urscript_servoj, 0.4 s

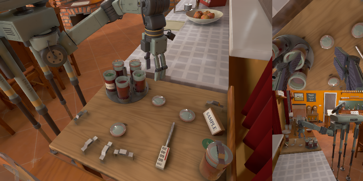R joints -56 112 78 94 -113 -100 86, 722 40 150, -1 0 -100, 78 -62 -1, 76. Torso joints 541. Base. Camera 888 -457 504, -34 67 -66, 91 40 -7
servoj([-0.9696, 1.9508, 1.3577, 1.6333, -1.9775, -1.7498, 1.4999])
rq_move(94)
set_torso([0.541])
set_base([0.000, 0.000, 0.0000])

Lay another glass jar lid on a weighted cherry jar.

servoj([-0.8836, 1.8650, 1.4849, 1.6268, -1.8729, -1.6340, 1.4491])
